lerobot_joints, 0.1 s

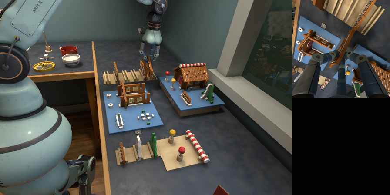R joints 52 31 83 10 65 12, 329 -422 176, -2 7 -100, 37 -93 -7, 3, tips 0 -14 146, 7 5 145, -5 5 146. Torso joints 240. Base. Camera -493 -479 532, 81 6 -58, 11 -99 5
{"j1.pos": 52.3, "j2.pos": 30.6, "j3.pos": 82.6, "j4.pos": 9.8, "j5.pos": 65.4, "j6.pos": 11.6, "grip.pos": 2, "thumb_x.pos": 0.0, "thumb_y.pos": -14.4, "thumb_z.pos": 146.3, "index_x.pos": 6.5, "index_y.pos": 4.6, "index_z.pos": 144.9, "middle_x.pos": -4.8, "middle_y.pos": 4.5, "middle_z.pos": 145.8, "t1.pos": 239.6, "forward.pos": 0.0, "left.pos": 0.0, "turn_left.pos": 0.0}

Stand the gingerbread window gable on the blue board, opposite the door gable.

{"j1.pos": 57.2, "j2.pos": 25.9, "j3.pos": 93.0, "j4.pos": 9.9, "j5.pos": 60.8, "j6.pos": 5.9, "grip.pos": 0, "thumb_x.pos": 0.0, "thumb_y.pos": -0.8, "thumb_z.pos": 139.6, "index_x.pos": -6.3, "index_y.pos": -3.5, "index_z.pos": 136.7, "middle_x.pos": 9.2, "middle_y.pos": -5.5, "middle_z.pos": 134.9, "t1.pos": 239.6, "forward.pos": 0.1, "left.pos": 0.0, "turn_left.pos": 0.0}
